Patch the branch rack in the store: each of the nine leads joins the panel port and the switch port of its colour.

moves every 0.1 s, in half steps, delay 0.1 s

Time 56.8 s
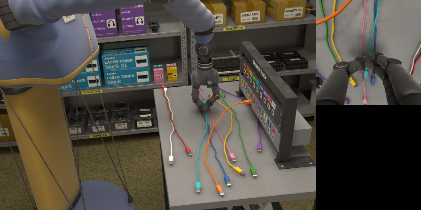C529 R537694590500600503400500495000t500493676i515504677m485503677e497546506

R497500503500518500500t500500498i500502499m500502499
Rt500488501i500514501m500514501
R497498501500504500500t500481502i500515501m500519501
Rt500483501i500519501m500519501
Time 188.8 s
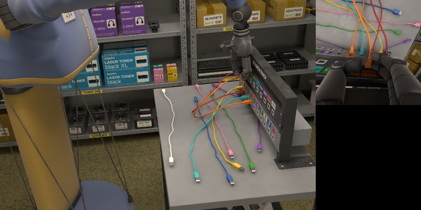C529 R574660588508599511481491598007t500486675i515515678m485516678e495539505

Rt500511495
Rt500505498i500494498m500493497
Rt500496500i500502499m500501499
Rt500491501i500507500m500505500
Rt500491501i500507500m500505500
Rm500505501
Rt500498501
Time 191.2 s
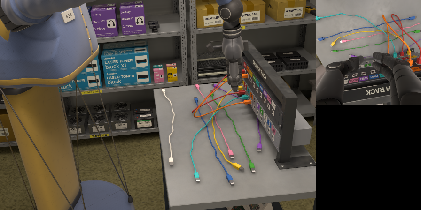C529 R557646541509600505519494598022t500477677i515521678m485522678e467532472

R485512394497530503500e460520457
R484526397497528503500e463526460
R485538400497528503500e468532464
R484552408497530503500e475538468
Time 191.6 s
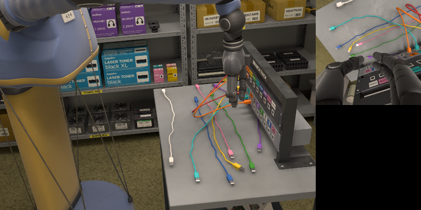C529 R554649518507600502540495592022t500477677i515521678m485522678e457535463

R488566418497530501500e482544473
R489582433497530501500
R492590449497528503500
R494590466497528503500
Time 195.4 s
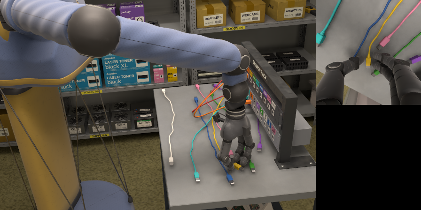C529 R551695495502600497577500564022t500477677i515521678m485522678e459562458

R497496508
R492498506
R490496505
R492496504
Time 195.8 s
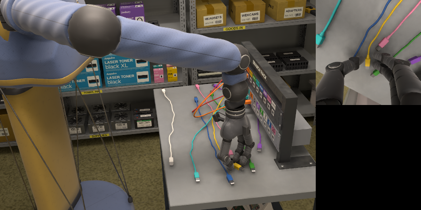C529 R550695496502600497577500564022t500477677i515521678m485522678e459562458

hold
hold
hold
R499500504
R497502503
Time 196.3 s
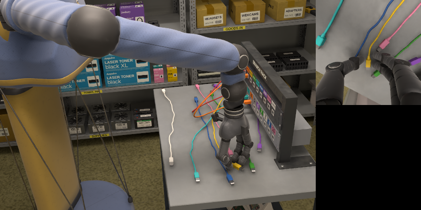C529 R550695496502600497577500564022t500477677i515521678m485522678e458562457

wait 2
R499504504t500505500i500496500m500495500
hold
R497506503i500496500m500495500
Rt500505500i500496500m500495500
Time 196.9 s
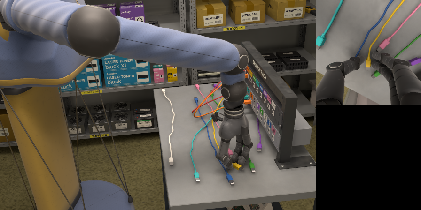C529 R549695496502600497577500564017t500479677i515519678m485519678e458562458

Rt500505500i500496500m500495500
Rt500505500i500496500m500496500
R501506504t500502499i500499500m500499499
Rt500507497i500497499m500496498
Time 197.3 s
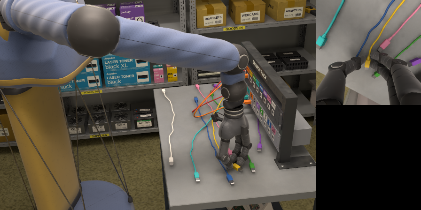C529 R549694496501600497577501564010t500482677i515515678m485515678e459562458

Rt500511495i500494497m500492496
Rt500513495i500493497m500490496
Rm500491497
hold
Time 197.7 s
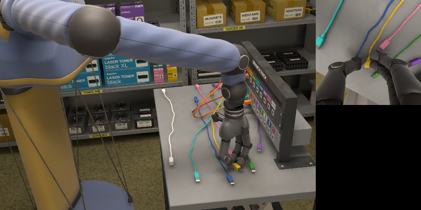C529 R550695496502600497577501564007t500484675i515513677m485514677e459562458

hold
hold
hold
hold
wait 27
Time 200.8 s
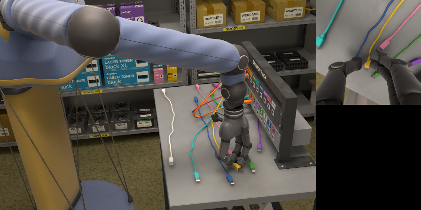C529 R549695496502600497577500564006t500485675i515513677m485514678e458562458

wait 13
R499502504
R499494504
R497482503
R495460503
R487440506
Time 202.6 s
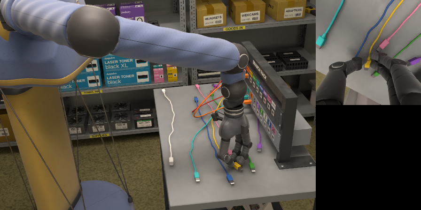C529 R549693496502600497577500564006t500486675i515513677m485515678e458562457

R468426513500498500500e472464484
R449426521500496500500e463462479
R425452528500490500500e453476471
R408484536502486501500e449496468
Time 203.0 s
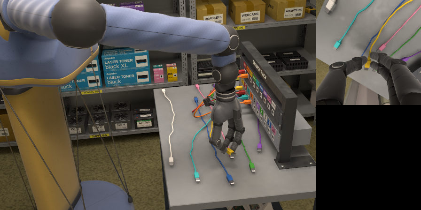C529 R542679499503600497576499565006t500486675i515513677m485515678e452554454

R402504545502482501500e451508469
R407502555502482501500e461506476
R411498565502482501500e468504481
R413492570502480501500e473500485
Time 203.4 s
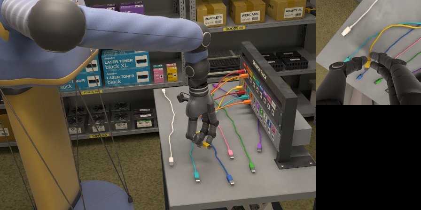C529 R523679509504600499567498574006t500486675i515513677m485515678e442553448

R416488573502480501500e482502490
R419486576504480501500e489502494
R428482581504482501500e500494500
R436476584502482501500e512488508
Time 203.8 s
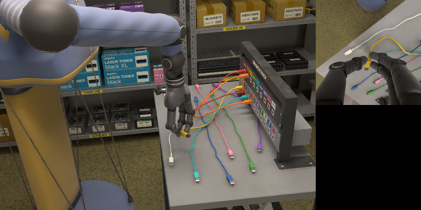C529 R506677524505600501556497583006t500486675i515513677m485515678e438553446

R452466592502482501500e528482518
R468458595504482501500e539476528
R491450596504480501500
R513446593502480501500
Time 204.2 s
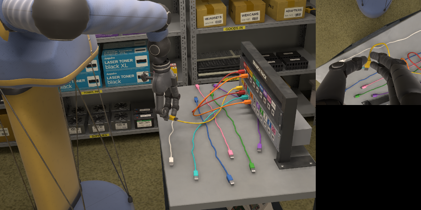C529 R497670543505600503545495589006t500486675i515513677m485515678e444548450

R531442589502482501500
R547440581504482501500e553464549
R557442574504480501500e549462550
R563446570502480501500e549466550
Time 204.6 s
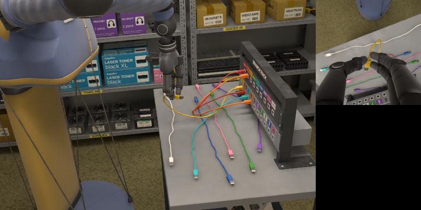C529 R503660558505600504534494594005t500486675i515513677m485516678e458540461

R571450564503482499500e546474551
R580456558503482499500e543480548
R589464549504482499500e541486548
R597474539503482499500e542494546
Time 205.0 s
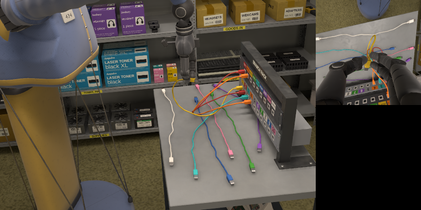C529 R521649572503600507519493598005t500486675i515512677m485516679e469533473

R601486526503482499500e538500542
R604498518503480499500e538506542
R604504512503480499500e538510542
R602510509503482499500e540514545
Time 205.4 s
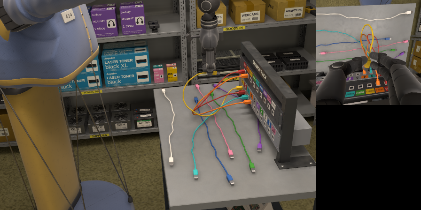C529 R543647577502600509505491599005t500486675i515512677m485516679e478532484

R592520508501482498500
R580530508501482496500
R559536507501484496500
R539536503503486499500
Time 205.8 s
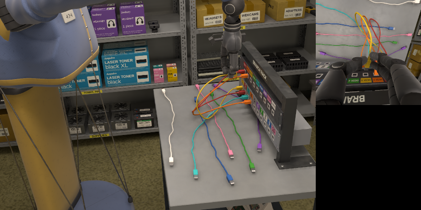C529 R562652578500599511492489599005t500486675i515512677m485516679e486535494

R521532501501490498500
R510522501501494498500
R503512503
R501504504
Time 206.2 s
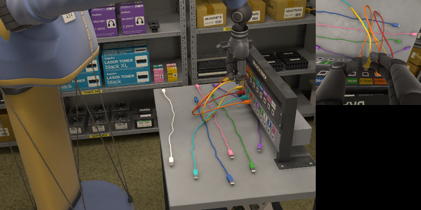C529 R566658578499599512485488598005t500486675i515512677m485516679e490539497

hold
hold
R499498502
hold
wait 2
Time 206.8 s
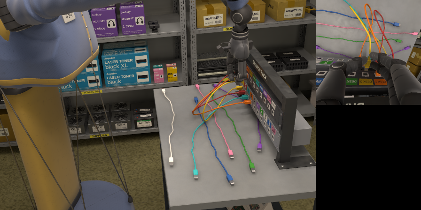C529 R567659578500599512485488598005t500486675i515512676m485516679e490540497

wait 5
R500498500509496499500
R505498497518492498500e481520462
R505498491524490498500
R506498494524490498500
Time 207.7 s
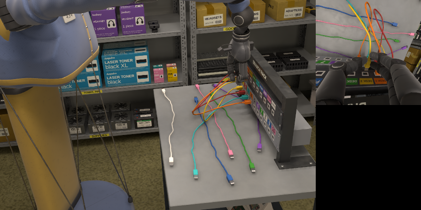C529 R567659578500598520482481596005t500486675i515512676m485516679e488542493

R506500496523490499500
R507500498523490499500
R508498501
R508498503506498500500
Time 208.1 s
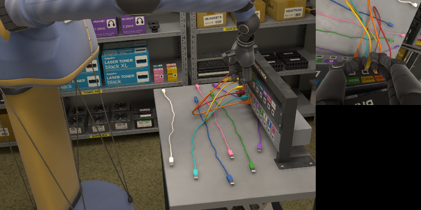C529 R569659577499593536475465590005t500486675i515512676m485516679e483548485

R506498506
R507498504
R506496502496500499500
R504496501494500498500
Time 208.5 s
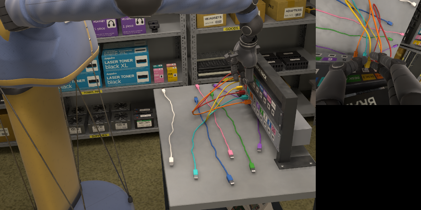C529 R571659577499593537474464590005t500486675i515512676m485516679e484549485

R503496503
R504498506496502499500
hold
R503496503498500499500
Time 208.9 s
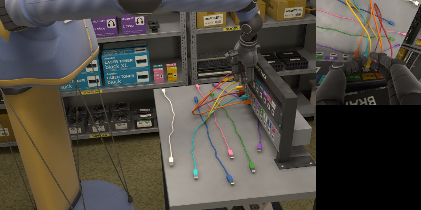C529 R571659577499594534475467591005t500487675i515512676m485516679e485548486

hold
hold
R505498504t500510496i500493498m500487495
R509498505t500511495i500492497m500486494
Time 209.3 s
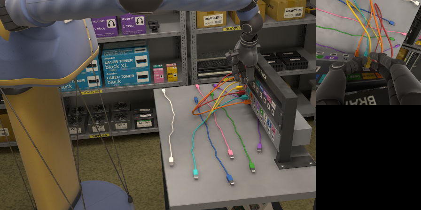C529 R572659577499594533474468591005t500487675i515512676m485516679e485547487

R511498504499500496500
R513496504500500494500
R516496503501502492500t500511496
R518496504501502490500
